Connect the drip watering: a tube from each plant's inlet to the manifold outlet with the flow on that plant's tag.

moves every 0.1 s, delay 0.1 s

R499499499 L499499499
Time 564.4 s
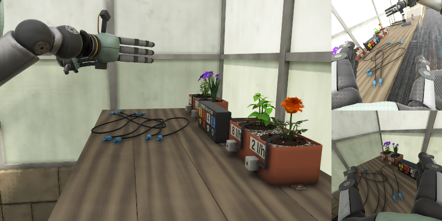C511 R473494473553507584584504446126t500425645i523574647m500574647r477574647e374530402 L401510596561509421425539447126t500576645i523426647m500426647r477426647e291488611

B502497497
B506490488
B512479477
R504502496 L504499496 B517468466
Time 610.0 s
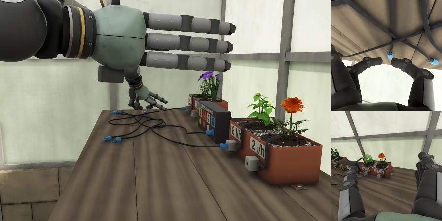C511 R508494362587507549549504413126t500425645i523574647m500574647r477574647e387530346 L477560586520580557402511518016t500517629i523397629m500484630r477397629e411457578

L500503508491500503500
L500503510487501504500
L500503511485502505500
L500505510485502505500
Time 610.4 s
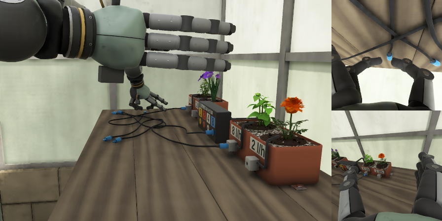C511 R508494362587507549549504413126t500425645i523574647m500574647r477574647e387530346 L477561589516586548402509518017t500518629i523397629m500483630r477397629e408456578

L500506510486502504500
L500508509489501503500
L500509507493501502500
L499510504
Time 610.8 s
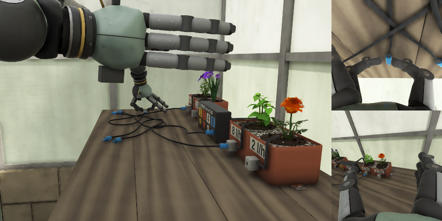C511 R508494363587507550549504413126t500425645i523574647m500574647r477574647e387530346 L478565593511595529402506519017t500518629i523397629m500483630r477397629e407455578

L499509502
L499505500r500501501
hold
hold
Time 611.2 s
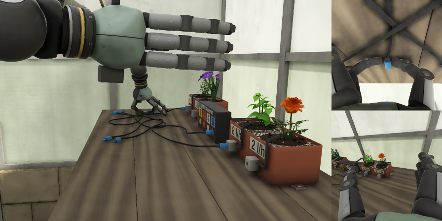C511 R508494362587507549549504413126t500425645i523574647m500574647r477574647e387530346 L478568594511596526402506519017t500518628i523397629m500483630r477396628e409456578

hold
Lt500497501m500503500
Lt500496501m500505500r500501501
hold
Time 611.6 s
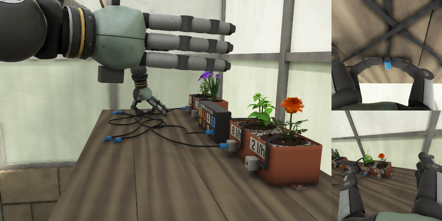C511 R508494362587507550549504413126t500425645i523574647m500574647r477574647e387530346 L478568594510596526402505519013t500516628i523397629m500485630r477396628e409456578

Lt500497501m500505500
Lt500497499i500501501m500507496r500502502
Lt500487492i500503503m500522484r500505505
Lt500479484i500506505m500533470r500506505
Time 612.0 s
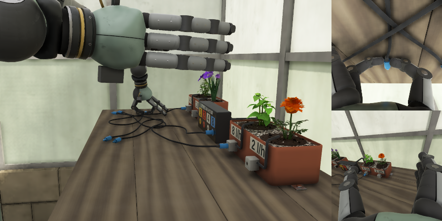C511 R508494362587507549549504413126t500425645i523574647m500574647r477574647e387530346 L478568594511596526402506519008t500514628i523398630m500489629r477397629e409456578

Lt500477482i500508506m500534468r500507506
Lt500477482i500507505m500534469r500508507
Lt500477482i500506505r500506505
Lt500476482i500506505r500505504
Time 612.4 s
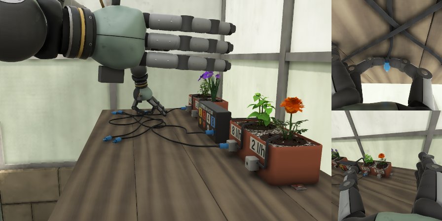C511 R508494362587507549549504413126t500425645i523574647m500574647r477574647e387530346 L478569594511596526402506519006t500513628i523402633m500489629r477406637e409456578

Lm500535468
hold
Li500493494r500488490
Li500489489
Li500487487r500488490
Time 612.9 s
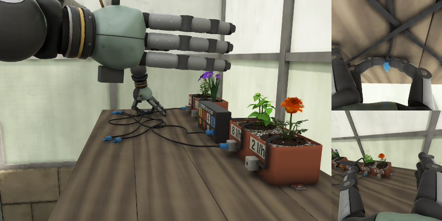C511 R508494362587507549549504413126t500425645i523574647m500574647r477574647e387530346 L478568594511596526402506519006t500513628i523401633m500489630r477408638e408456578

Li500495495
Li500503503
Li500506506
Li500505505
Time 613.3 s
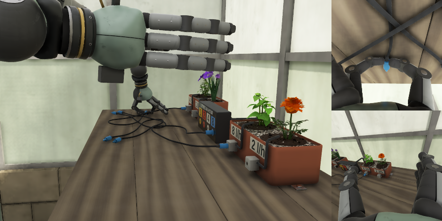C511 R508494362587507549549504413126t500425645i523574647m500574647r477574647e387530346 L478569594511596526402506519006t500512628i523394625m500489630r477397629e409456578

hold
hold
hold
hold
L499491497
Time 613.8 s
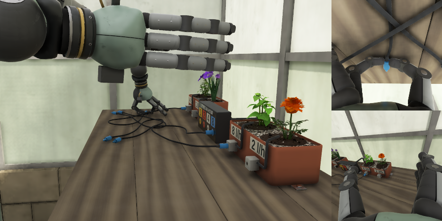C511 R508494362587507549549504413126t500425645i523574647m500574647r477574647e387530346 L478569594511596526402506519006t500512628i523397629m500489630r477397629e409456578

L501483493
L507477482500503499500
L512476470500507499500
L516479461500512499500
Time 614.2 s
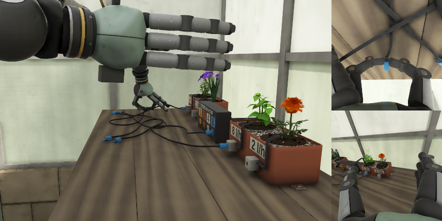C511 R508494363587507549549504413126t500425645i523574647m500574647r477574647e387530346 L480562589512596526403506522006t500513628i523397629m500489630r477397629e407455578

L518484455499515499500
L519490452499518499500
L520493452499519498500
L519495452498520498500
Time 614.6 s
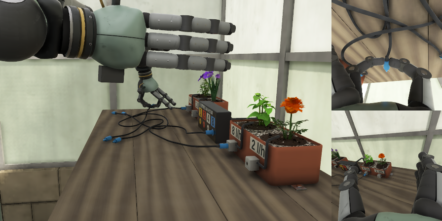C511 R508494363587507549549504413126t500425645i523574647m500574647r477574647e387530346 L489556567519596520412508547006t500513628i523397629m500489630r477397629e412456578

L518497453498521499500
L519498452498522499500e523501498
L519499453498522499500
L519499454498522499500
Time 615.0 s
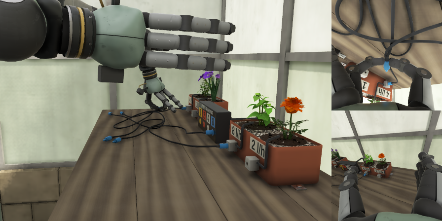C511 R508494363587507549549504413126t500425645i523574647m500574647r477574647e387530346 L497555549525596512429510569006t500513628i523397629m500489630r477397628e419456577

L517501453497522499500
L518501453497521499500
L519501452498521499500
L520502452498520500500
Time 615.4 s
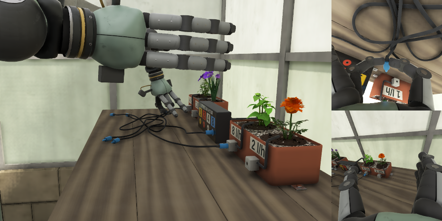C511 R508494363587507549549504413126t500425645i523574647m500574647r477574647e387530346 L506556526528596498459514590006t500513628i523397629m500489630r477396628e433459573

L520503453498519500500e537505485
L521504454498518500500e538503483
L522505455498516500500
L522507460499513500500
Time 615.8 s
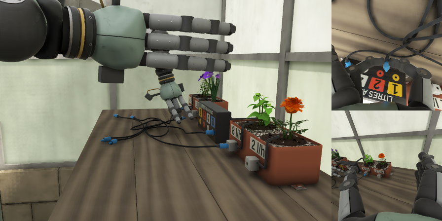C511 R508494362587507549549504413126t500425645i523574647m500574647r477574647e387530346 L515558506525596488485517597006t500513628i523397629m500489630r477396628e450462566

L521509466499510500500
L518510476
L515510487500501499500
L508506495
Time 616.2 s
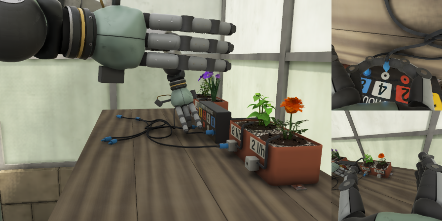C511 R508494362587507549549504413126t500425645i523574647m500574647r477574647e387530346 L524563495524596485494517598006t500513628i523397629m500489630r477396628e460465558

hold
L499499500
hold
hold
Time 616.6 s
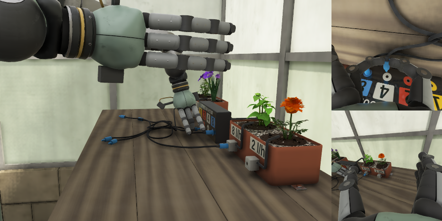C511 R508494362587507549549504413126t500425645i523574647m500574647r477574647e387530346 L524564494525596485494517598006t500513628i523397629m500489630r477396628e461466557

L504498502500502504500
L509497504499503507500
L511497503499503506500
L510498502500502505500
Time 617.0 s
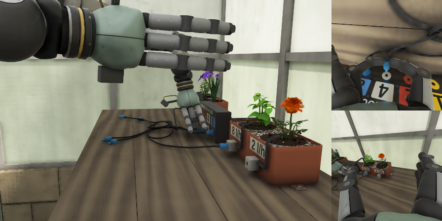C511 R508494362587507549549504413126t500425645i523574647m500574647r477574647e387530346 L527563496517597483496518598006t500513628i523397629m500489630r477396628e464465555

L508497502
L507498501
L506499501
L505499500
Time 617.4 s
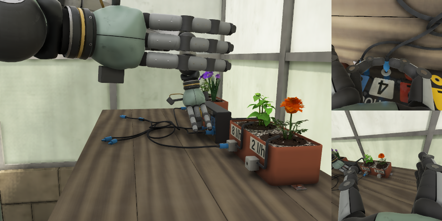C511 R508494362587507549549504413126t500425645i523574647m500574647r477574647e387530346 L531563496514598483497517598006t500513628i523397629m500489630r477396628e467465552

L505499500
L505498501
L507498501
L510497501
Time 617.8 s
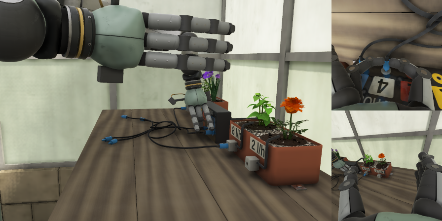C511 R508494362587507550549504413126t500425645i523574647m500574647r477574647e387530346 L532563496514598483497517598006t500512628i523397629m500489630r477396628e467465551

L512497502
L512497502
L514496502
L516496503
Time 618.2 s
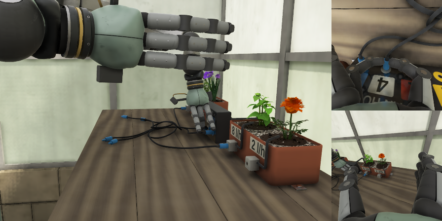C511 R507494362587507550549504413126t500425645i523574647m500574647r477574647e387530346 L533563497513598483497517598006t500512628i523397629m500489630r477396628e469465550

L516496503
hold
hold
L516495502
L518495502
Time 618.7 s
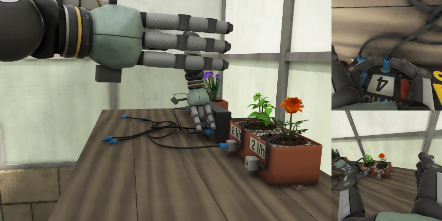C511 R507494362587507550549504413126t500425645i523574647m500574647r477574647e387530346 L533563497513598484497517599006t500512628i523397629m500489630r477396628e469465549

L519495503
L519495503
hold
hold
L510497501t500482487m500530477r500499499e501495500
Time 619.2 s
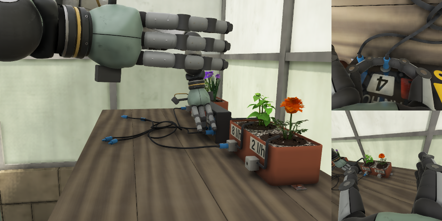C511 R507494362587506550549504413126t500425645i523574647m500574647r477574647e387530346 L534563497513598484497517599006t500512628i523397629m500489631r477396628e470465549

L502499500t500493496m500512494r500501500
L500499500500499498500t500501500m500501500r500501500
L498500500501499495500m500500501r500499500
L495501498504497485500t500501500m500500499r500500501
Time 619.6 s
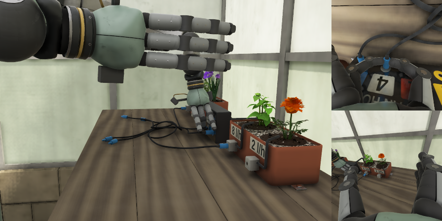C511 R508494362587507549549504413126t500425645i523574647m500574647r477574647e387530346 L534563497515598484497517598007t500513628i523397629m500488631r477398629e468464551

L490502496506495475500m500500499
L486501495506494471500t500502500m500498500r500500501
L486500496505495473500t500503499m500497500
L491500497504497483500
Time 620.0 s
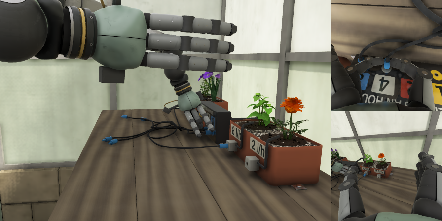C511 R508494362587507549549504413126t500425645i523574647m500574647r477574647e387530346 L532563496545589492495511599011t500515628i523397629m500487631r477397629e459468558

hold
L498500499
Lt500499500r500499499
Lt500498501m500502500
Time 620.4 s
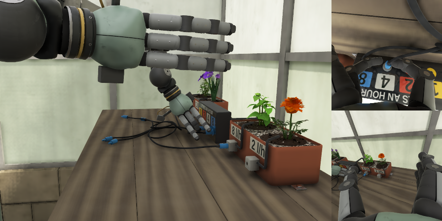C511 R508494362587507549549504413126t500425645i523574647m500574647r477574647e387530346 L530563496557582496494509599016t500518628i523397629m500485631r477398630e455470561

L497499501t500495501m500506499r500499499
L497499502
L497499502t500495500m500505500
Lt500495499m500505500
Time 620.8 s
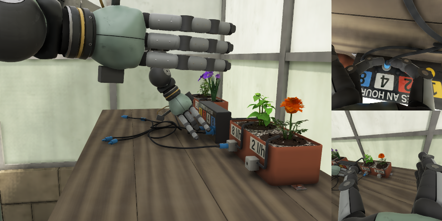C511 R508494362587507549549504413126t500425645i523574647m500574647r477574647e387530346 L530563496558582496494509599009t500516629i523397629m500489630r477399630e454470561

L499499500t500495499m500505500
L500499499t500495499m500505500
L502499499t500499499m500501499
L503498500t500489493i500503503m500517489r500501500
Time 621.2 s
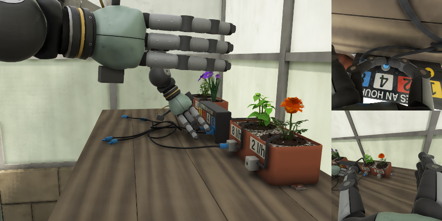C511 R508494362587507550549504413126t500425645i523574647m500574647r477574647e387530346 L530563496557582496494509599004t500513630i523397629m500492632r477399631e454470561

L503498500t500480485i500506505m500529475r500503502
Lt500475478i500506505m500535463r500506504
Lt500476480i500506505m500535464r500505504
Li500506505r500504503
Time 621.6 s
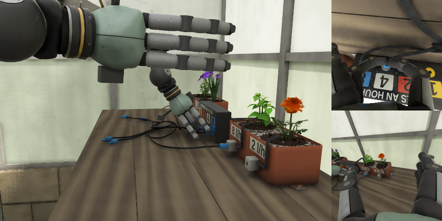C511 R508494362587507550549504413126t500425645i523574647m500574647r477574647e387530346 L530563496557582496494508599000t500511628i523402633m500493630r477405636e454470561

Li500506505
Li500506504r500502501
L503498499i500504503
L506498499
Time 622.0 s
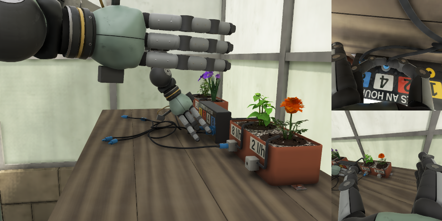C511 R508494362587507550549504413126t500425645i523574647m500574647r477574647e387530346 L530563496557582496495508599000t500510628i523410639m500493630r477412641e454470561

L510496500i500503502m500535465e507497495
L515494501t500477481i500501501
L518493502
L519493502
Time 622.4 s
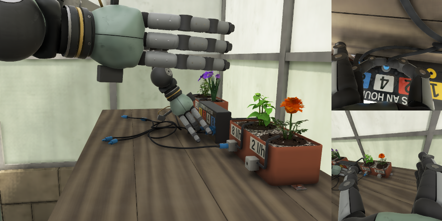C511 R507494362587507550549504413126t500425645i523574647m500574647r477574647e387530346 L531564496556583496495508600000t500510627i523411640m500493629r477415643e456470560

hold
L514493501
L505495500
L501496499
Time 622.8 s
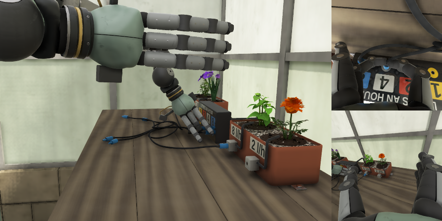C511 R507494362587507550549504413126t500425645i523574647m500574647r477574647e387530346 L532564496556582496495508600000t500510627i523412641m500493629r477416643e456470560

L498498498
L496499498
L495499498
hold
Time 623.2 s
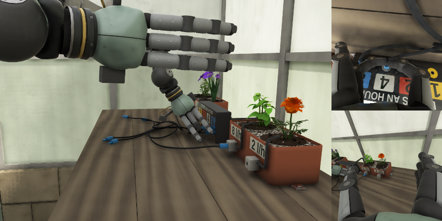C511 R508494362587507549549504413126t500425645i523574647m500574647r477574647e387530346 L532564496558582496494509599000t500510628i523412641m500493630r477416643e455470560

hold
L497499499
L498499500t500483487i500496497m500527476
Lt500496496i500492494m500509492r500489493
L497498500t500506501i500486489m500493500r500483487
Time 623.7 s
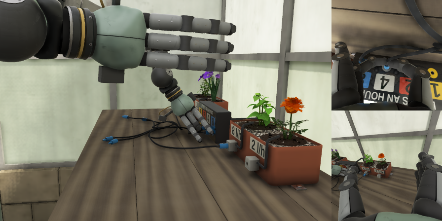C511 R508494362587507549549504413126t500425645i523574647m500574647r477574647e387530346 L532564496557582496494509599000t500510628i523412640m500493630r477415643e455470560

L496498500t500507501i500486489m500491500
L494497499t500507501m500490501
L490491499i500496497m500494501r500494495
L486484498t500503500i500498498m500498500r500494495
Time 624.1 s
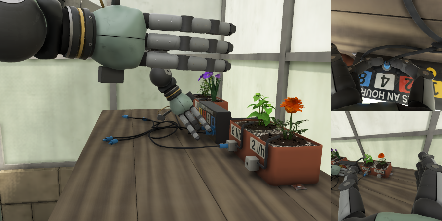C511 R508494362587507550549504413126t500425645i523574647m500574647r477574647e387530346 L530562496557582496494509599017t500518629i523398630m500484630r477403634e454469561

L482482496500505500500m500501500
L478484495500512499500t500499500
L473487495499520499500r500498498e472487517
L468489494499528500500t500498500
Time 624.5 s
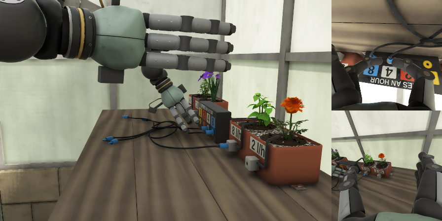C511 R508494362587507550549504413126t500425645i523574647m500574647r477574647e387530346 L520555494556581486511509599016t500519629i523398629m500484630r477398630e446465567

L467491493499532500500r500499499
L469494492499533499500r500498498
L471496492499533499500r500497497
L472497493500534500500
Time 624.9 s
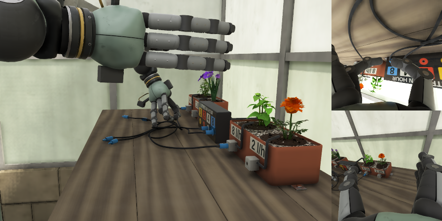C511 R508494362587507550549504413126t500425645i523574647m500574647r477574647e387530346 L508553491546581463552510585015t500517629i523397629m500485630r477399631e435462572

L473497494500534500500
L473498493499534500500
L473499493499533500500
L474499493499533500500e512495497
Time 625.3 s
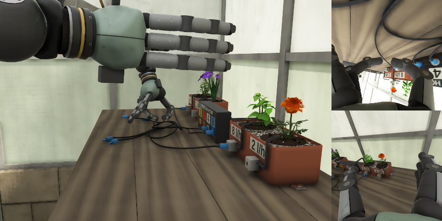C511 R508494362587507550549504413126t500425645i523574647m500574647r477574647e387530346 L494552487519580444589510544015t500517629i523397629m500485630r477399631e430460574

L474499493499533500500
L473500493500534500500
L472502493500534501500
L472503492500534501500
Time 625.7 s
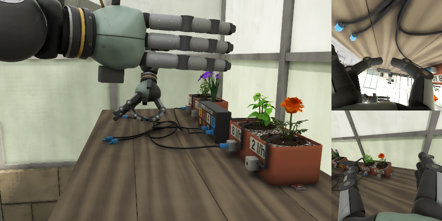C511 R508494362587507549549504413126t500425645i523574647m500574647r477574647e387530346 L482552485488580441599510495015t500517629i523397629m500485630r477399631e439459571

L471504492500533501500
L469506492500533500500e533499483
L469509492500531500500e533499481
L472511492500526501500e532502480
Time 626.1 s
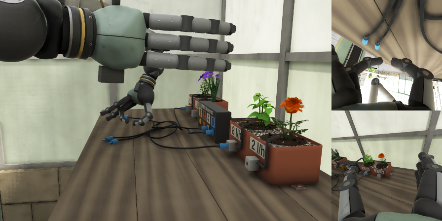C511 R508494362587507549549504413126t500425645i523574647m500574647r477574647e387530346 L470554482464580451588511453015t500517629i523397629m500485630r477399631e449459566

L478512494500517501500
L484511496500509500500
L491507498
L496502499500501500500
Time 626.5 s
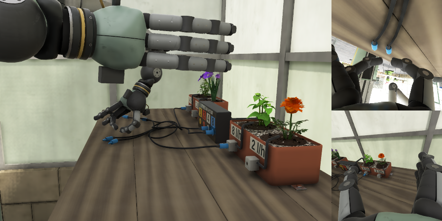C511 R508494362587507549549504413126t500425645i523574647m500574647r477574647e387530346 L461560480453579460575511435015t500517629i523397629m500485630r477399631e458461560

hold
hold
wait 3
L500500501
hold
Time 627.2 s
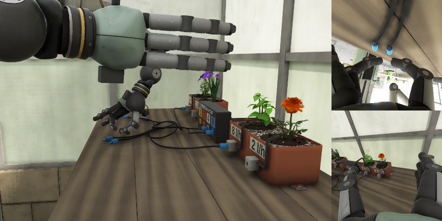C511 R508494362587507549549504413126t500425645i523574647m500574647r477574647e387530346 L461560480453579461575511434015t500517629i523397629m500485630r477399631e459461560

hold
hold
L496501496504500496500t500501500m500499500
L494502493507501492500
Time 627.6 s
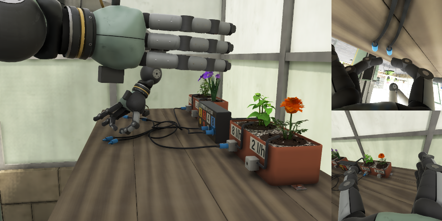C511 R508494362587507549549504413126t500425645i523574647m500574647r477574647e387530346 L461560480455581462575511435015t500517629i523397629m500484630r477399631e459461560

L493503491509502489500
L493504491511502487500
L494504492511501487500
L494504492510501489500
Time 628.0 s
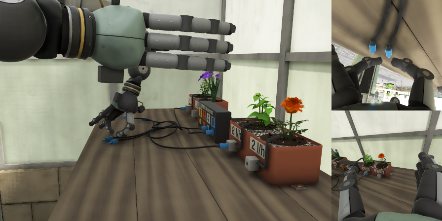C511 R508494362587507549549504413126t500425645i523574647m500574647r477574647e387530346 L459562477468591474575508434017t500518629i523397629m500484630r477399631e461461558

L493506491507501492500
L493507491504501495500
L494511495
L497513500
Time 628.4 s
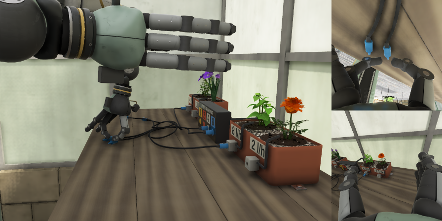C511 R508494362587507549549504413126t500425645i523574647m500574647r477574647e387530346 L457566473477596483574506434017t500518629i523397629m500484630r477399631e468464551

L503509506
L506504511e495497505
L507502512500500499500e495494506
L505502510
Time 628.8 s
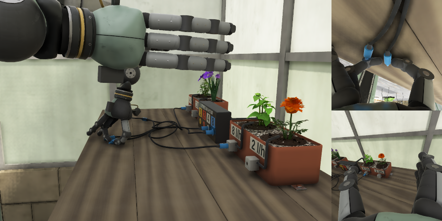C511 R508494362587507550549504413126t500425645i523574647m500574647r477574647e387530346 L458568476477596483574506434017t500518628i523397629m500484630r477399631e467464552

L503502506
Lt500501501m500500501
hold
hold
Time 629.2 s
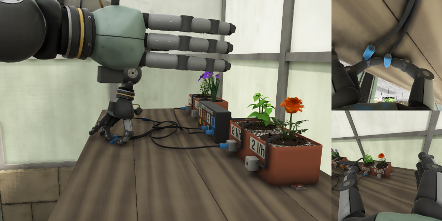C511 R508494362587507550549504413126t500425645i523574647m500574647r477574647e387530346 L459569477478596483575506434017t500518628i523397629m500483631r477399631e465463554

Lt500501502
hold
L502502504t500502502
L504502506
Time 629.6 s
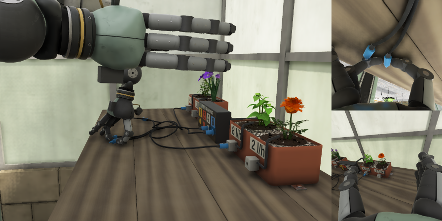C511 R508494362587507550549504413126t500425645i523574647m500574647r477574647e387530346 L460568477478596483574506434016t500517628i523397629m500483631r477399631e466463554

L504502506
L504502505
hold
L501502503t500503503
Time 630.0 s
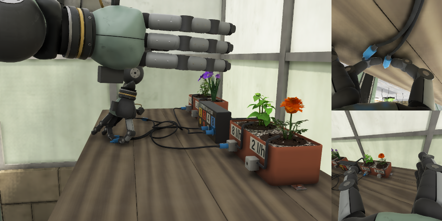C511 R508494362587507550549504413126t500425645i523574647m500574647r477574647e387530346 L461569479478596483574505433017t500517628i523397629m500483631r477399631e465462555

Lm500501500
hold
hold
Lt500498501m500504499r500498498
Lt500496501m500506500
